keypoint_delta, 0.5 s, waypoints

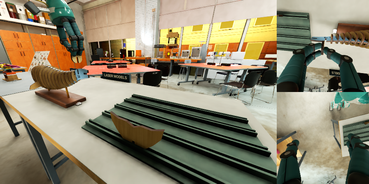R 368 -269 -171, 0 100 0, -75 0 66, 126, tips 0 -75 146, 12 74 147, -12 74 147. L -233 -10 402, 14 99 8, -86 8 50, 0, tips 0 8 144, 12 -9 146, -12 -9 146. Base. Head 41 20. Camera 1064, 0 34 94, 100 0 0

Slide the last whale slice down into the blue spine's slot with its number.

R501501500 L496508504500500500500500500t500478488i500519491m500519491 E500500
